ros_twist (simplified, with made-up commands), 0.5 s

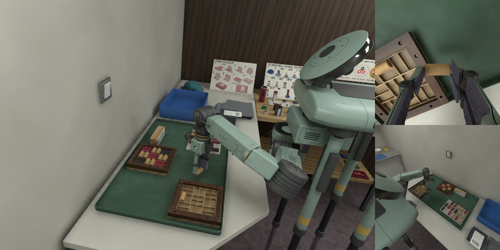R 582 135 96, 0 -1 -100, -45 -89 1, 43. Base. Camera 515 989 741, 13 -88 -46, -98 -18 6

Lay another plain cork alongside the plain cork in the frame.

twist: {linear: {x: 0.034, y: 0.204, z: -0.010}, angular: {x: 0.00, y: 0.01, z: 0.76}}
gripper: {position: 0.039}
cmd_vel: {linear: {x: 0.000, y: 0.000}, angular: {z: 0.000}}
